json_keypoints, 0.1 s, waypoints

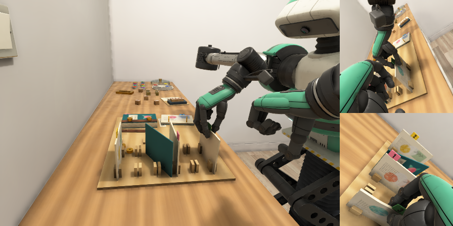R 449 54 100, 0 -1 -100, 100 4 0, 1, tips 15 37 125, 24 54 126, 6 54 126, -10 40 66, -22 39 59. L 393 239 159, 5 -26 -97, -20 94 -26, 23, tips 17 -20 106, 17 -73 107, 6 -43 74, -10 -40 66, -21 -39 59. Base. Camera 626 559 330, -12 -94 -32, -99 11 3
{"right": {"points": [448.4, 54.4, 219.8, 438.1, 53.4, 99.7, 459.5, 54.2, 99.8], "thumb": [14.6, 37.3, 125.1], "index": [23.9, 53.5, 126.2], "middle": [6.3, 53.9, 125.6], "ring": [-9.7, 40.0, 66.1], "little": [-21.5, 38.7, 59.5]}, "left": {"points": [386.4, 269.5, 274.6, 388.4, 259.3, 153.1, 397.2, 218.5, 164.3], "thumb": [16.7, -20.1, 106.5], "index": [16.8, -73.4, 107.5], "middle": [6.3, -43.3, 74.0], "ring": [-9.8, -39.8, 66.2], "little": [-21.1, -39.0, 59.4]}, "base": [0.0, 0.0, 0.000]}

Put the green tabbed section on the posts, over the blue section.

{"right": {"points": [448.7, 54.5, 221.2, 438.9, 53.4, 101.2, 458.9, 54.1, 101.2], "thumb": [16.8, 54.8, 118.9], "index": [21.7, 44.3, 122.9], "middle": [5.3, 49.2, 122.6], "ring": [-9.7, 40.0, 63.1], "little": [-20.5, 38.8, 56.5]}, "left": {"points": [386.6, 269.4, 274.4, 388.6, 259.4, 152.9, 397.4, 218.2, 164.2], "thumb": [16.4, -19.7, 106.5], "middle": [6.3, -43.5, 73.6], "ring": [-9.9, -39.8, 66.1], "little": [-20.9, -38.9, 59.5]}, "base": [0.1, -0.1, 0.000]}
